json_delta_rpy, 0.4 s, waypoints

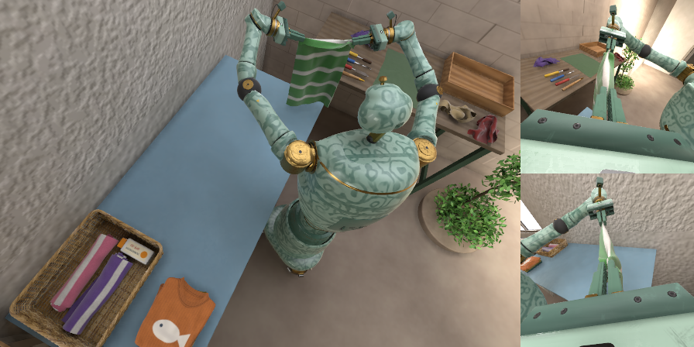R 617 -93 446, 3 96 -26, 100 -3 0, 5. L 622 152 449, -3 -97 -26, -100 3 1, 5. Base. Camera -332 506 1148, 41 -15 -90, -10 -99 12

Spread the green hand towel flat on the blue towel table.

{"right": {"position": {"x": 19.0, "y": -10.7, "z": 36.0}, "rotation": {"roll": 0.7, "pitch": 0.0, "yaw": 1.3}, "grip": 0.00}, "left": {"position": {"x": 12.8, "y": -11.7, "z": 35.2}, "rotation": {"roll": -0.7, "pitch": 0.1, "yaw": 1.6}, "grip": 0.05}}
